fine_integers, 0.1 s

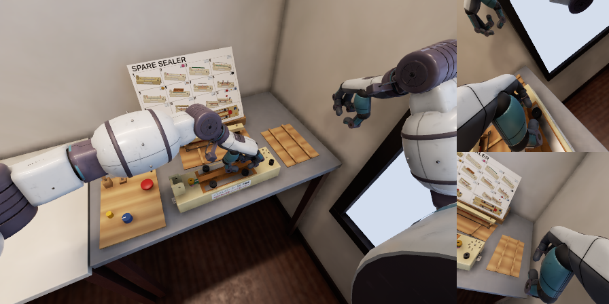R 471 -558 1080, 1 -1 -100, 97 -25 1, 10, tips 24 37 133, 26 80 136, 9 55 92. L 540 -259 907, -1 -1 -100, 16 99 -1, 17, tips 24 -32 133, 25 -85 135, 8 -54 93. Base. Head -24 48. Camera 153 -33 1497, 61 -27 -75, -41 -91 0
47114,-55827,108038,24759,19181,-15,1013,2429,3691,13338,2596,8016,13579,893,5473,9236,54006,-25855,90650,-2562,-31226,113,1681,2444,-3217,13341,2542,-8457,13491,843,-5418,9290,0,0,0,-4188,8455

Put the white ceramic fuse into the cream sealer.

47140,-55759,108034,24758,19178,-27,1009,2425,3700,13337,2594,8019,13573,894,5475,9249,56401,-22524,91750,-1344,-31499,80,1690,2475,-3158,13327,2538,-8445,13494,844,-5421,9304,4,8,0,-4186,8455
